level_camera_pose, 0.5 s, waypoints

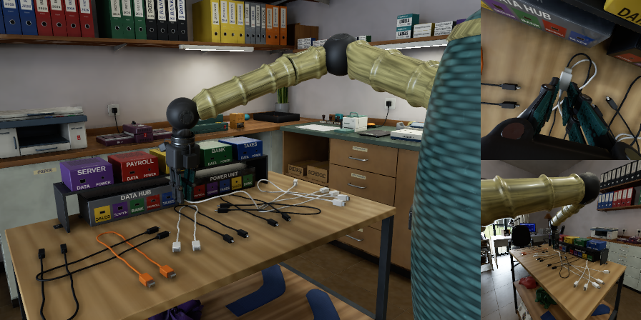R -171 324 988, -8 99 10, 78 0 62, 17. Base. Camera 398, -1 23 97, 100 2 0
R457581497492599510578500562017 B500500500

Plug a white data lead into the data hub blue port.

R452587506492599511580500560000
